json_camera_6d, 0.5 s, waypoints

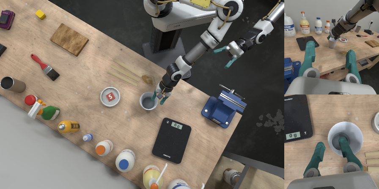R 81 28 972, -34 67 66, -92 -37 -11, 32. L 363 -163 865, -83 55 -2, -54 -81 25, 72. Camera 1096, 0 -17 -99
{"right": {"position": [0.081, 0.028, 0.972], "rotation": [-0.168, 0.644, -0.747, -0.925, -0.365, -0.107], "gripper": 0.032}, "left": {"position": [0.363, -0.163, 0.865], "rotation": [-0.120, -0.219, -0.968, -0.538, -0.806, 0.248], "gripper": 0.072}}

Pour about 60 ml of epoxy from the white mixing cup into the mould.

{"right": {"position": [0.079, 0.044, 1.009], "rotation": [-0.168, 0.644, -0.747, -0.925, -0.365, -0.107], "gripper": 0.030}, "left": {"position": [0.364, -0.163, 0.865], "rotation": [-0.121, -0.220, -0.968, -0.538, -0.805, 0.250], "gripper": 0.072}}
